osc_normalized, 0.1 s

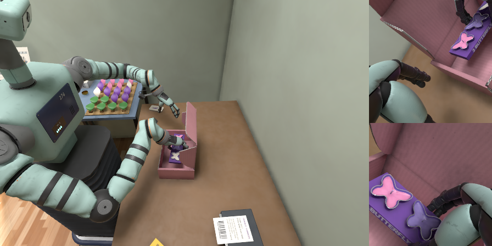R 495 44 82, -1 20 -98, 100 -2 -1, 49, tips 13 10 104, 17 71 106, 3 71 105. L 441 228 137, -1 -1 -100, -94 34 0, 81, tips 13 11 103, 18 -89 104, 4 -90 105. Base. Camera 553 -474 725, -3 73 -68, 100 3 -1

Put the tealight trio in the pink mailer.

[0.004, 0.000, -0.114, 0.000, 0.000, 0.000, 0.16, 0.000, 0.000, 0.000, 0.000, 0.000, 0.000, 0.000, 0.000, 0.000, 0.000, 0.000, 0.000, 0.000, 0.000, 0.000, -0.99, 0.000, 0.000, 0.000, 0.000, 0.000, 0.000, 0.000, 0.000, 0.000, 0.000, 0.000, 0.000]
